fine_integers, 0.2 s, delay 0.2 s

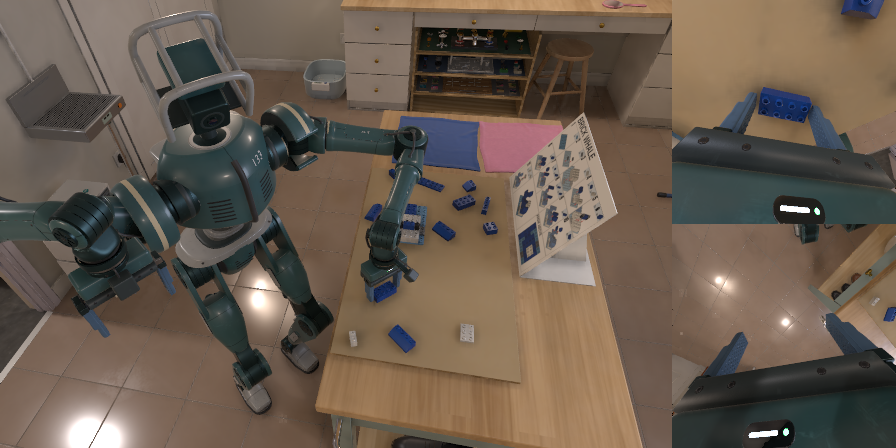R 339 -340 378, 0 0 -100, 0 100 0, 110. L 435 174 29, 0 1 -100, -20 -98 -1, 73. Base. Camera 913 -365 1008, -54 45 -71, 68 74 -5
33937,-34009,37787,5,31412,0,11000,43538,17433,2889,-31185,3103,36,7281,0,0,0

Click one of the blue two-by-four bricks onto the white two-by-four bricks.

33936,-34012,37785,6,31412,-1,11000,43538,17433,2889,-31184,3104,35,5264,-13,5,0
